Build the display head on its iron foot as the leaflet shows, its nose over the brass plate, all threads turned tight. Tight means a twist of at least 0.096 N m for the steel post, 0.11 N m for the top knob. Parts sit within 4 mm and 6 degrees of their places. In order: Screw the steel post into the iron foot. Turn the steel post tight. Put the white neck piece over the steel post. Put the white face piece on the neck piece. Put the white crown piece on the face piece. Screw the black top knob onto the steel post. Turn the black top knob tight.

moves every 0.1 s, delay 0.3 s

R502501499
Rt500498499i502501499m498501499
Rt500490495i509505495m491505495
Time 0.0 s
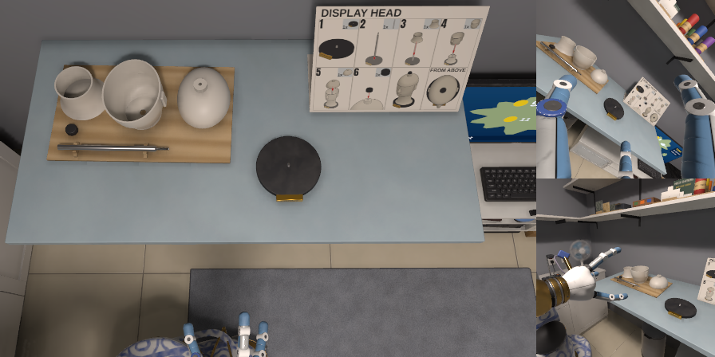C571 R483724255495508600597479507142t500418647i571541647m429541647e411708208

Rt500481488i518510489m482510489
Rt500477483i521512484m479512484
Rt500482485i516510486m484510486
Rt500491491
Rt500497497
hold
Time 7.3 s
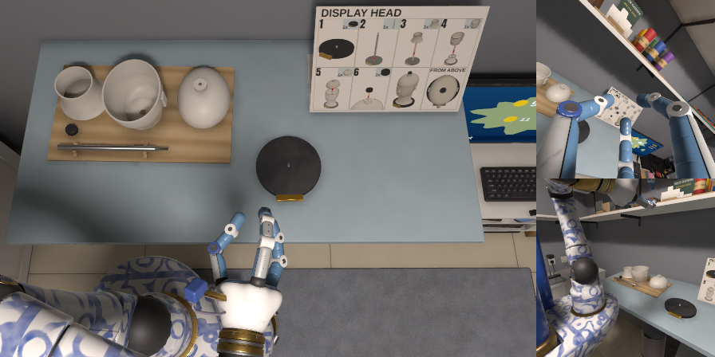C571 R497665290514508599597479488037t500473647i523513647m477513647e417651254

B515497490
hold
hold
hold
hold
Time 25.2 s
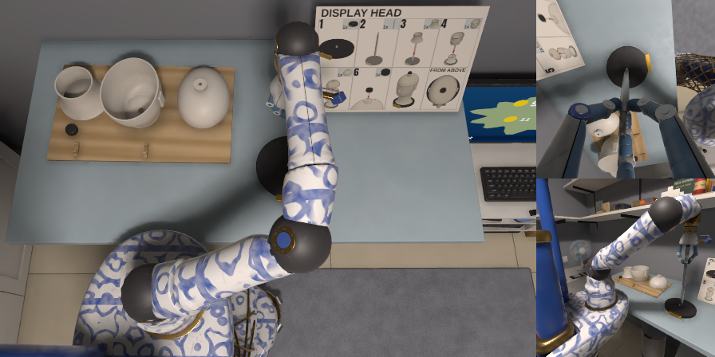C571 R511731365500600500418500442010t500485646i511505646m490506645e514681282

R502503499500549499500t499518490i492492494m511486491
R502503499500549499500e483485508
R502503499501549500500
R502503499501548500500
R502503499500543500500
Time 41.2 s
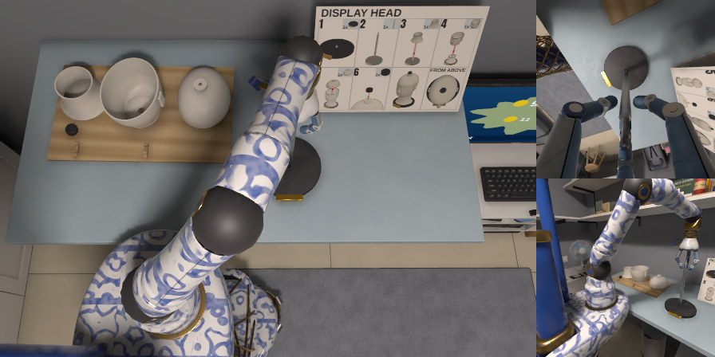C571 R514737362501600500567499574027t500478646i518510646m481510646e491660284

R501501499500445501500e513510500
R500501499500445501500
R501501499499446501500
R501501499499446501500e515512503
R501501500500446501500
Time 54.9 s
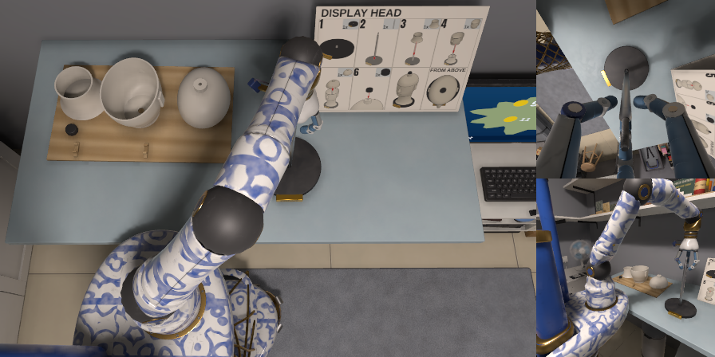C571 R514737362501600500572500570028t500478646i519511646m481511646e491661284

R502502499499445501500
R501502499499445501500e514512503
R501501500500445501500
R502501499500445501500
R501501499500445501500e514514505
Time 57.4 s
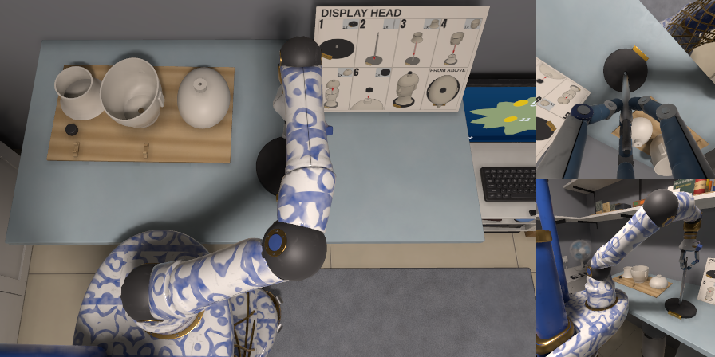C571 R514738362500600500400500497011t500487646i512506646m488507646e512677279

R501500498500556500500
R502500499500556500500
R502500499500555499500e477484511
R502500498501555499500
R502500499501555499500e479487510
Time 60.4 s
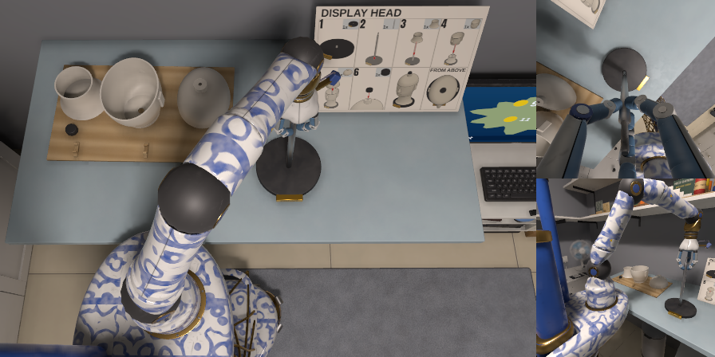C571 R514738362501600500506500400014t500485646i512500646m489512646e479656291

R501501498500464500500t500494500i506507501m494500500
R501501498500459500500t500502501i497504502m500495501
R501502500500461501500i496502501m502495500
R501501499500467501500t500505500i495500500m503496500e503501500
R502501499500481501500t500503500i495498500m504496500
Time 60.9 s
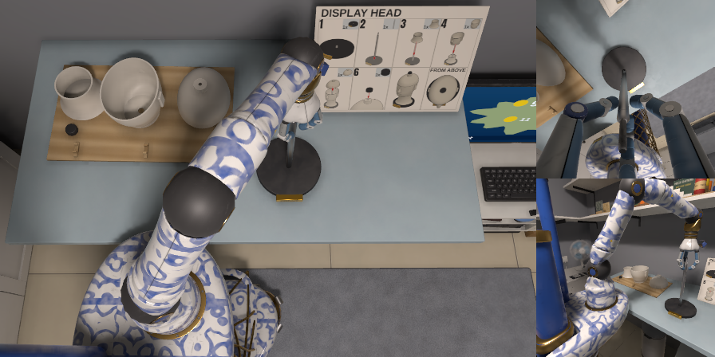C571 R514738362501600500554499416023t500480646i517507646m484512646e480657290

R502501498t500500499m504497500
Ri495497500m504497500
R501501499500503500500t500507498i494497497m506497497
R501501499500514500500t500516493i484491489m515491490
R501501499500527500500t500523488i476486481m524486482
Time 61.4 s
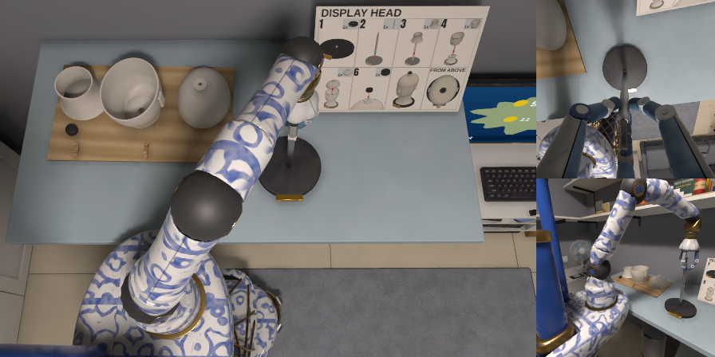C571 R514738362500600500577500437014t500483647i511506647m488507647e483657289

R501501498500538499500t500523486i474485478m525484479
R502500499500543499500i473486479m523483480
R502500499500541499500t500520489i474489482m518483485
R502500499500534500500t500517491i476492485m514482487e493498504
R502499498500520500500t500518490i475493484m515479486
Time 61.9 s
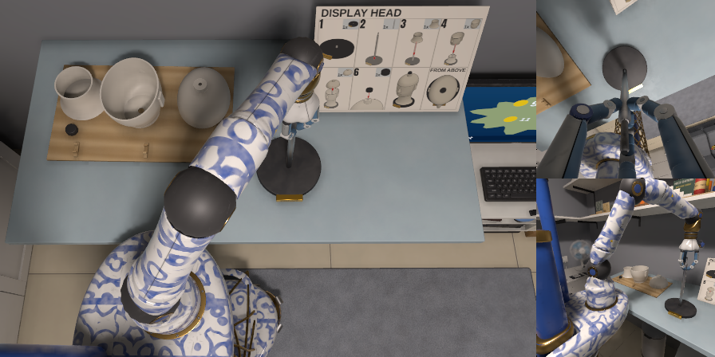C571 R514738362500600500536500407010t500486646i512503646m493510645e480657291

Rt500515492i478497487m510480489
Rt500518491i476496486m512478487
Rt500520489i474495483m515476483
Rt501522487i472494481m517474481
Ri472495481m517474481
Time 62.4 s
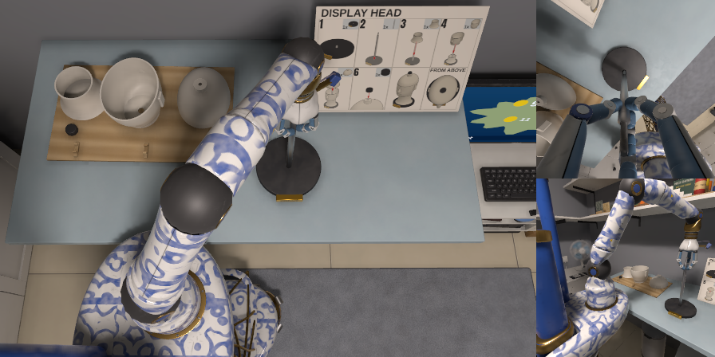C571 R514738362500600500505500400009t500486646i510501645m493510645e479656291

R500499499m517473481
R500498499i472496482m517472481
hold
Rt501522487i472497482m516471480
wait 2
Rt500512494i486496492m512487490
Rt500501500i500499500m501500500
Rt500499500i501500500m499500500
R500498498t500498500i501501500m498500500
Rt500498499i500501499m498500499
Rt500498499i501502499m497500500
R501501499t500492499i508508499m491502500
Rt500489500i513512500m487503501
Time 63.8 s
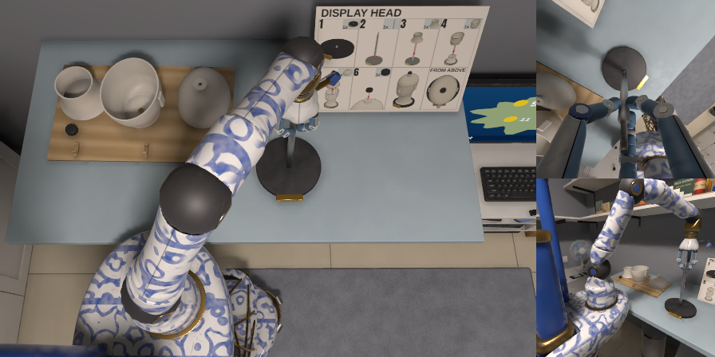C571 R514738362500600500505500400014t500483647i513502646m492512646e479656291

Rt500492501i511510501m488502501
Ri506505501
hold
Rm498500500
hold
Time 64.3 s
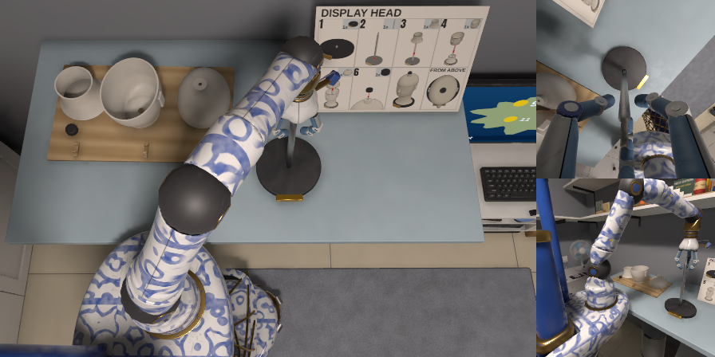C571 R514737362500600500505500400038t500473647i524513646m478514647e479656291

hold
R501495499
R501486499
R502475499
R502466499500501500500
R502465499
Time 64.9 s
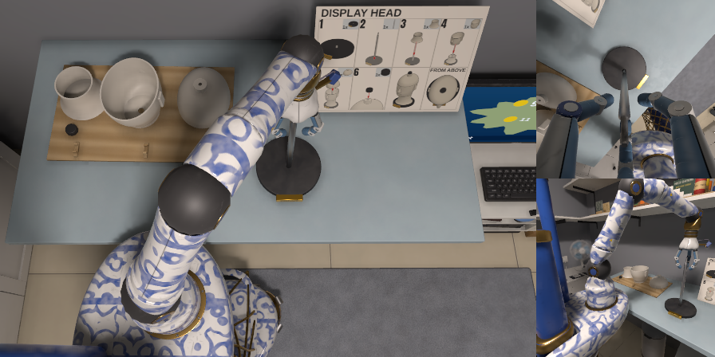C571 R514736362500600500505500400040t500472647i525514646m476514647e479656291

R502472499
R501484499
R501494499
hold
hold
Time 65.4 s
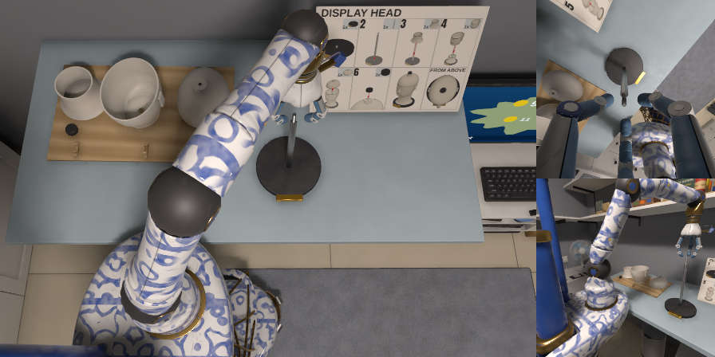C571 R514719362500600500504500400040t500472647i525514646m476514647e476655290

hold
hold
hold
R502503499
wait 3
R502493497501494500500
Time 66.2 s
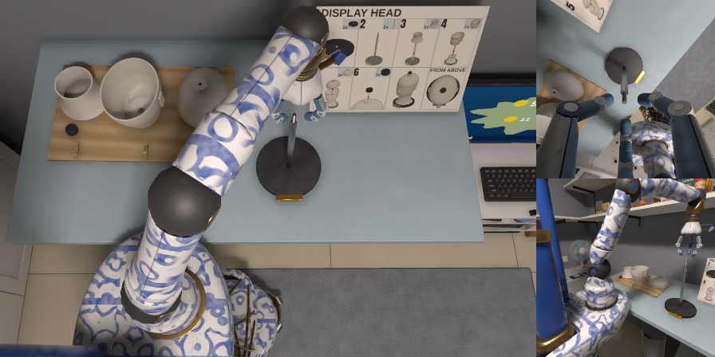C571 R514719362500600500504500400040t500472647i525514646m476514647e476655290

R502484495501487500500
R501474491501480500500
R501467489502474500500e493496492
R502461488502470500500
R502460488502468500500
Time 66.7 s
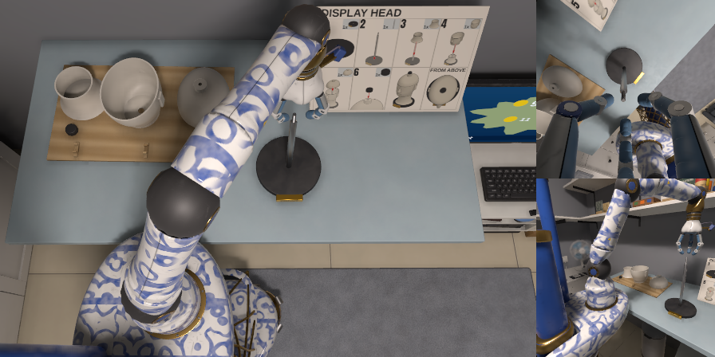C571 R514714361500600501517501401040t500472647i525514646m476514647e474654288

R499462489502468500500
R496464490502468499500
R493467492502468499500
R489471494501468499500
R485475496501467499500
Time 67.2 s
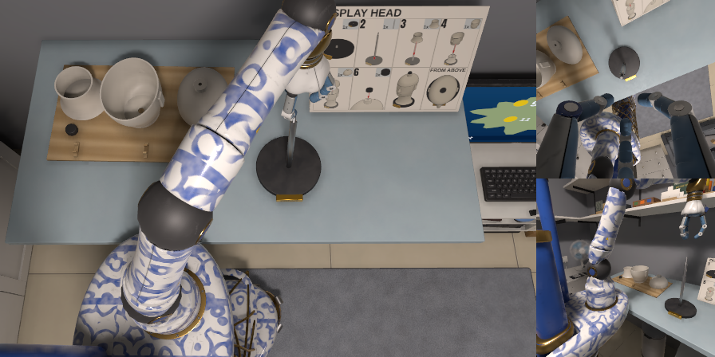C571 R513693355501600505567503426040t500472647i525514646m476514647e472652284

R481479498502467498500
R477483501502468498500
R474486502502468498500
R471490505502468497500
R467494506502468497500
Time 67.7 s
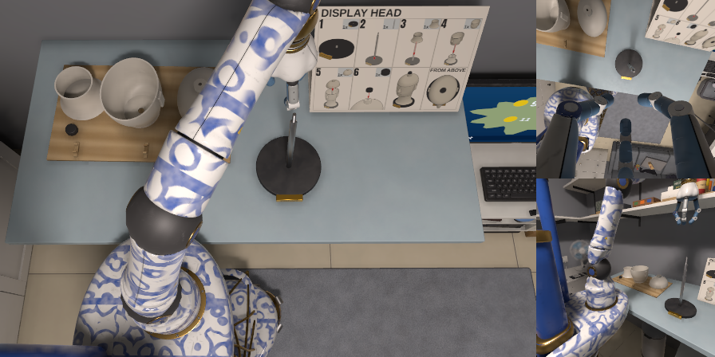C571 R505679354501600509597501478040t500472647i525514646m476514647e468651283

R463497508502468497500
R461500509502468497500
R460501510502468496500
R459502510502468496500
R460504509502468496500
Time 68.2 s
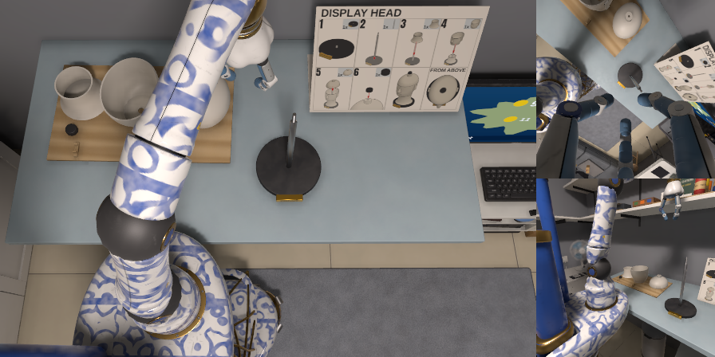C571 R486674358502599513593493536040t500472647i525514646m476514647e459649281

R462506509501468496500
R463509509502468495500
R465512509502468495500
R465514508502469495500
R467517508502469495500
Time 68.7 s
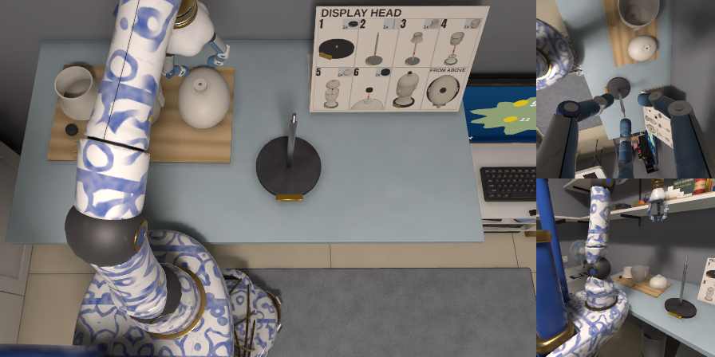C571 R464676365502599517555485582040t500472647i525514646m476514647e452648279

R469520508502468494500
R470523508502468494500
R472526508502468493500e510501510
R474528508502468493500
R476530507502469493500
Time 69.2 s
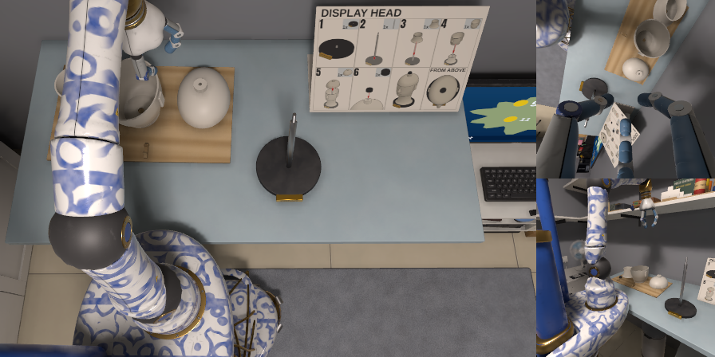C571 R445684372502598521498479598040t500472647i525514646m476514647e448648278

R475532506502468493500
R476533507502468493500
R477533508502468493500
R477534508502469493500e524510536
R476534508502469492500e521513541
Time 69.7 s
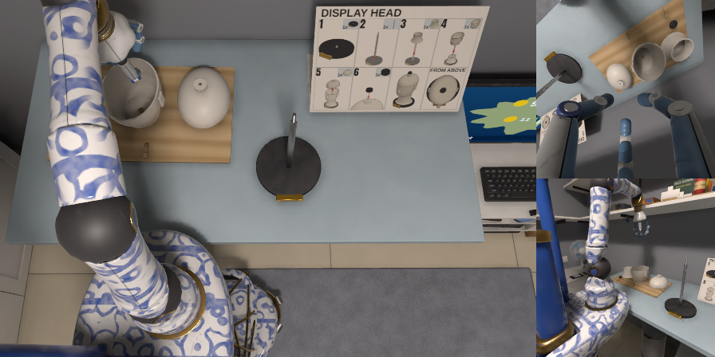C571 R429699378503597525441481579040t500472647i525514646m476514647e452648283

R475534509503469492500e515515544
R475534510503468491500
R475534510502469491500
R475534510502469491500
R475534510502469490500
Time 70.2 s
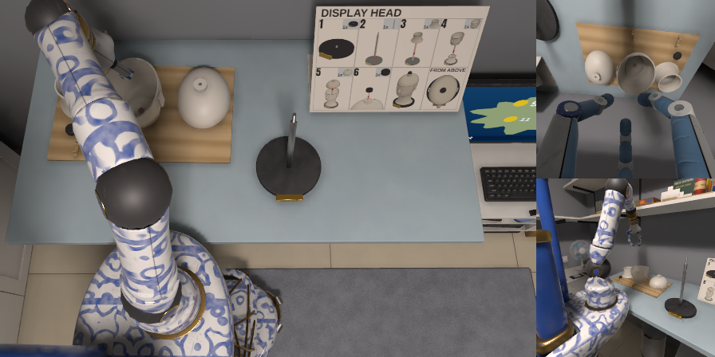C571 R415717385502595530406492533040t500472647i525514646m476514647e461653297

R476534510502469490500
R475534510502469490500
R476534511502470489500
R475534511502470489500
R475534510502470489500e477532540
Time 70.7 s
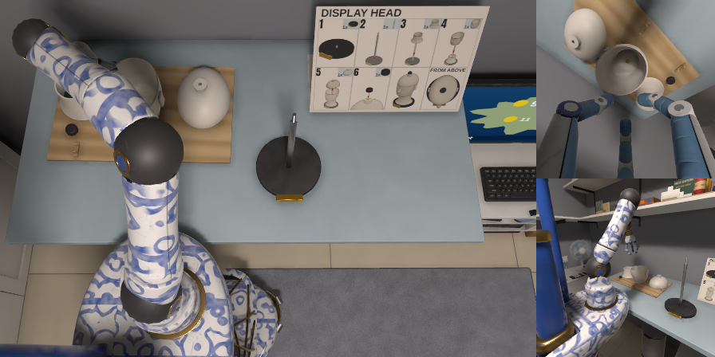C571 R400735392502594533404511476040t500472647i525514646m476514647e460662315

R475534510502470489500e475533538
R476534511502470489500e472534535
R475535511503470488500e469534531
R475534511503470488500
R477532510502472488500
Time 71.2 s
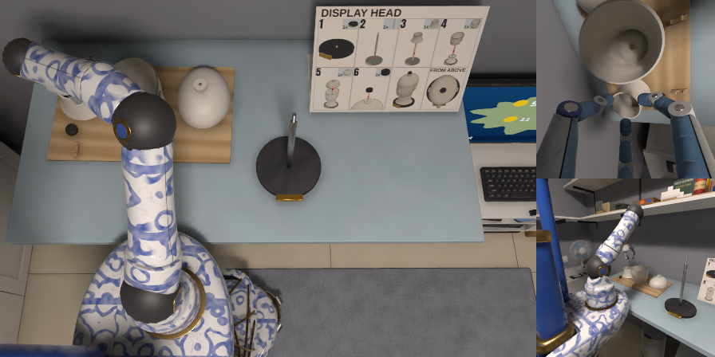C571 R387751398503593537431528433040t500472647i525514646m476514647e455672328

R480529509502475489500
R485523507502481492500
R491515505502488495500
R497508502501494497500
hold
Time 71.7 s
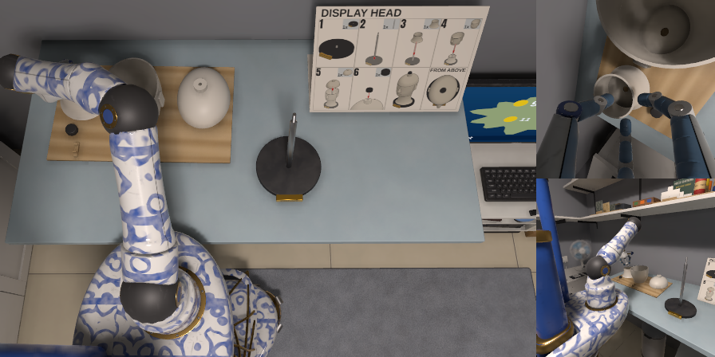C571 R372769404503591541486541410040t500472647i525514646m476514647e442687340

hold
hold
hold
hold
R503499499
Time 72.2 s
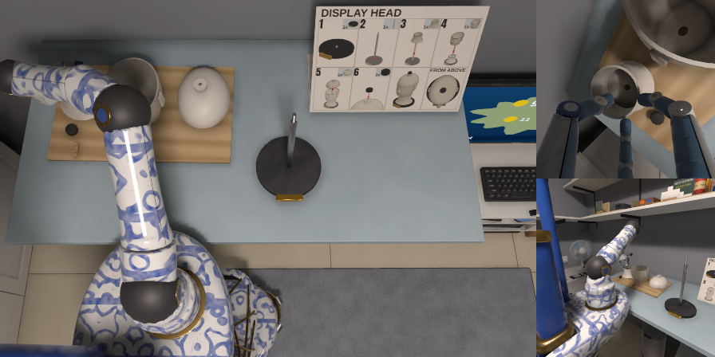C571 R370772405503591542495542409040t500472647i525514646m476514647e440688341

hold
R502499499
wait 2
R495503494
R490508491
R492514492
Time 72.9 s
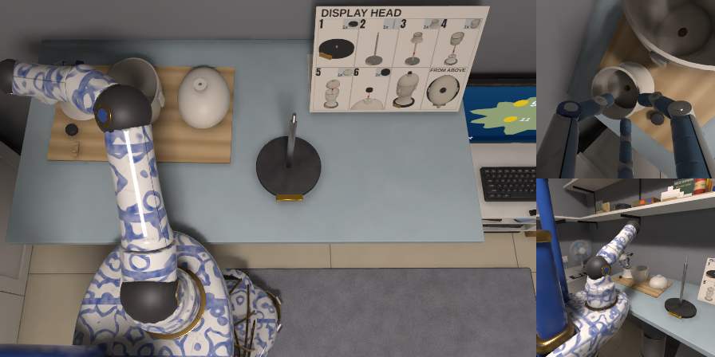C571 R371772406503591542494542409040t500472647i525514646m476514647e441688341

R497518495e485520509
R501520498
R501521499
R501519498
R501516498t500504500i498499500m503498500
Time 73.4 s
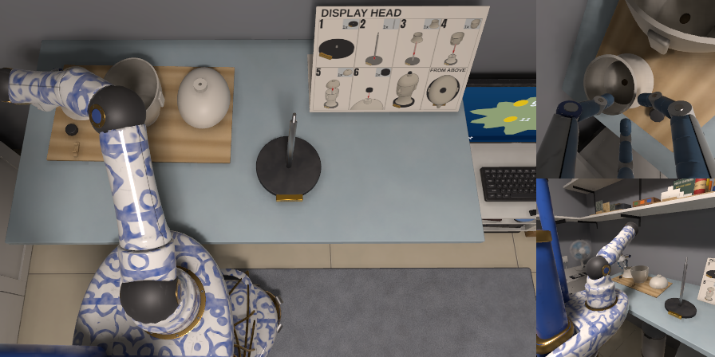C571 R367779403503591542494542409040t500472647i525514646m476514647e438692343

R502509499t500506500i496498500m505497500
Rt500506500
Rt500506500i496498500m505497500
Rt500506500i496498500m505497500
R501500498t500506500i496498500m505497500
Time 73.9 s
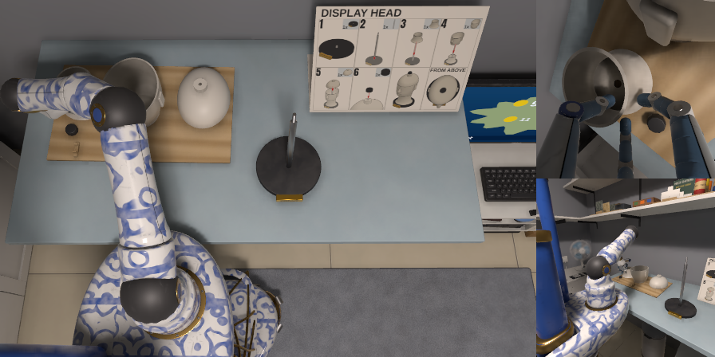C571 R367786403503591542494542409035t500476647i523513646m478513647e436695344

Rt500506500i496498500m505497500
Rt500506500i496498500m505497500
Rt500506500i496498500m505497500
Rt500506499i496498500m505497499
Ri501500500m501499499
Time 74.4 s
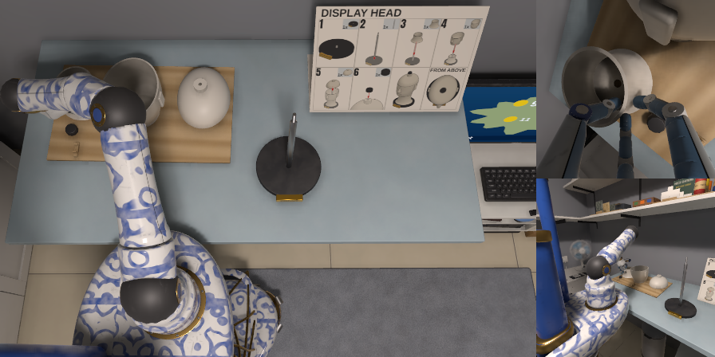C571 R367786403503591542494542409019t500485647i518510646m485509647e436695344

Rt500505497i495497497m506496496
Rt500508495i490494494m510493493
Rt500510495i488493494m512492493
Rt500508496i493494496m508494496
Rm505495497
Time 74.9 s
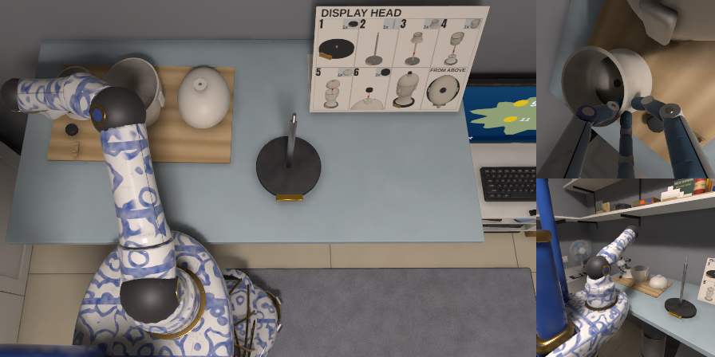C571 R367786403503591542494542409010t500490647i514509646m490507646e436695344

hold
hold
R502489499
R502477499
R503463496501502501500
R505454493501504500500t500510495i495496497m504493497e495488492
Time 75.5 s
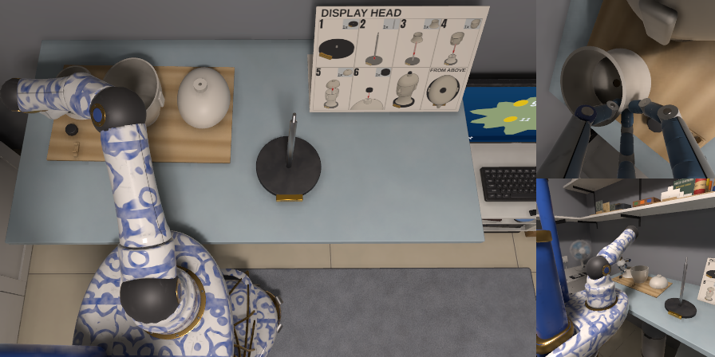C571 R367785403503591541494542409005t500489647i509508644m495506644e437694344

R508446487501508500500t500511494i493496496m505492496e495485490
R511443483500512500500t500512494i492496496m506491495
R512441479500515500500
R513441478500516500500
R516441478501516500500
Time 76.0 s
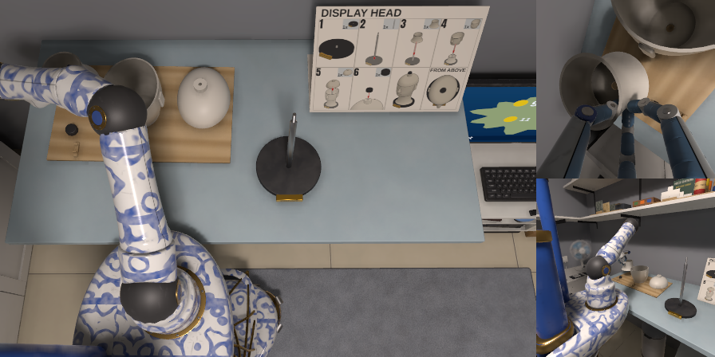C571 R370760399507591541484542411004t500489647i509506644m496506644e440681336

R520442478501516499500e492485484
R527445478500517499500
R534450480500519500500
R543456481500519500500
R551463482500519500500
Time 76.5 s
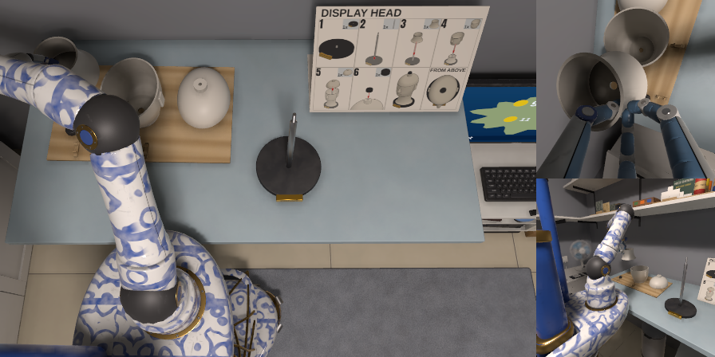C571 R379730387519591538459542419003t500490647i509506644m496506644e443666322

R558472484500518499500e512489483
R562479486499518499500
R565485488499517500500
R567489488500516500500
R568490487500516499500
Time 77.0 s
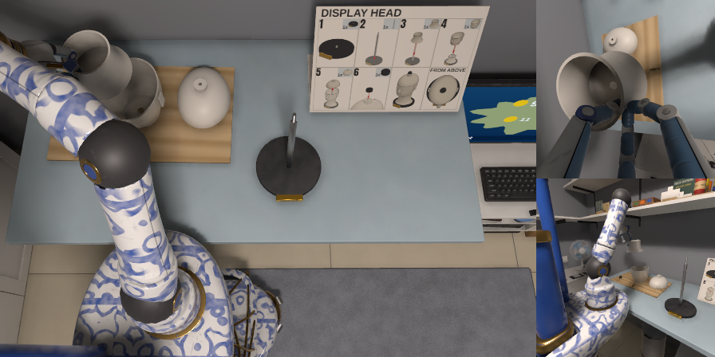C571 R404713378530591530435542437003t500490647i508506644m496506644e452655304

R568490487499517499500
R567491487499516500500
R567491486500516500500
R566491486500516499500i493497496m506490494
R565492486500516499500
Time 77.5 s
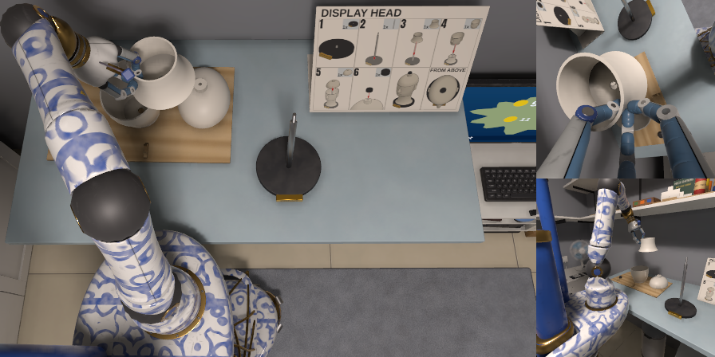C571 R438708374537591519420542457003t500490647i508506644m496506644e452649284

R565493487499515500500
R563493488499515500500e522502510
R559494489500514499500e527503512
R554495491500513499500e526504512
R541496491500510499500e522504511
